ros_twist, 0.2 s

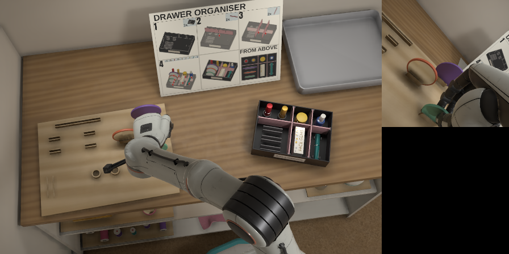R 589 148 75, -4 -20 -98, 98 -22 0, 3, tips 21 56 176, 31 81 177, 6 81 176, -14 57 94, -30 56 85. Base. Camera 55 246 1391, 38 -15 -91, -39 -92 -1

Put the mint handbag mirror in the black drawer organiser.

twist: {linear: {x: 0.000, y: 0.000, z: 0.000}, angular: {x: 0.00, y: 0.00, z: 0.00}}
gripper: {position: 0.000}
thumb: {thumb_x: 0.000, thumb_y: 0.000, thumb_z: 0.000}
index: {index_x: 0.000, index_y: 0.000, index_z: 0.000}
middle: {middle_x: -0.006, middle_y: -0.004, middle_z: -0.001}
ring: {ring_x: 0.000, ring_y: 0.000, ring_z: 0.000}
little: {little_x: 0.000, little_y: 0.000, little_z: 0.000}
cmd_vel: {linear: {x: 0.000, y: 0.000}, angular: {z: 0.00}}
